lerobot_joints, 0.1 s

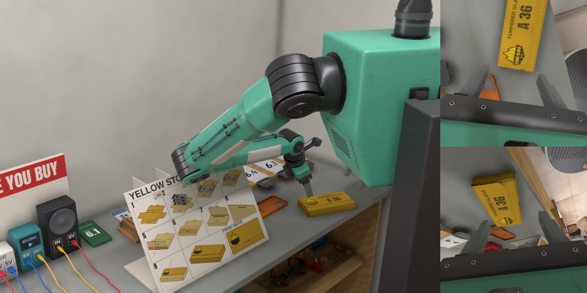R joints 9 -4 4 98 27 -107 -93, 511 -153 118, -1 50 -87, -99 -10 -5, 80. L joints 41 30 -75 101 42 -60 -19, 519 28 111, 24 -37 -90, -97 -10 -22, 80. Torso joints 895. Base. Camera -931 629 926, 90 -19 -40, -21 -98 -1
{"right_j1.pos": 8.8, "right_j2.pos": -3.6, "right_j3.pos": 4.5, "right_j4.pos": 98.1, "right_j5.pos": 27.0, "right_j6.pos": -107.2, "right_j7.pos": -92.5, "right_grip.pos": 73, "left_j1.pos": 40.7, "left_j2.pos": 30.4, "left_j3.pos": -74.9, "left_j4.pos": 101.0, "left_j5.pos": 41.9, "left_j6.pos": -60.2, "left_j7.pos": -18.8, "left_grip.pos": 72, "t1.pos": 894.6, "forward.pos": 0.0, "left.pos": 0.0, "turn_left.pos": 0.0}

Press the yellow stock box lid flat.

{"right_j1.pos": 8.5, "right_j2.pos": -3.4, "right_j3.pos": 4.7, "right_j4.pos": 100.2, "right_j5.pos": 27.5, "right_j6.pos": -108.1, "right_j7.pos": -92.0, "right_grip.pos": 73, "left_j1.pos": 41.0, "left_j2.pos": 30.6, "left_j3.pos": -74.6, "left_j4.pos": 102.7, "left_j5.pos": 41.0, "left_j6.pos": -61.1, "left_j7.pos": -17.7, "left_grip.pos": 72, "t1.pos": 894.5, "forward.pos": 0.0, "left.pos": -0.1, "turn_left.pos": 0.0}
